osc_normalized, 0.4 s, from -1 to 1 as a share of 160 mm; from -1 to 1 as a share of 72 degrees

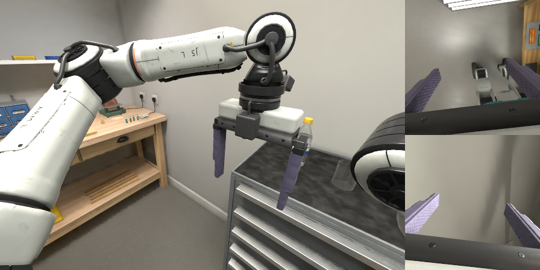R 233 -228 556, -33 -90 27, -32 38 87, 128. L 409 164 316, 0 0 -100, 0 -100 0, 128. Base. Head 40 25. Camera 141 59 556, 69 58 -42, 64 -77 0

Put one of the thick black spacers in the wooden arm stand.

[-0.436, -0.528, -0.161, 0.154, -0.583, -0.073, -1.00, 0.000, 0.000, 0.000, 0.000, 0.000, 0.000, -1.00, 0.000, 0.000, 0.000, 0.000, 0.000]
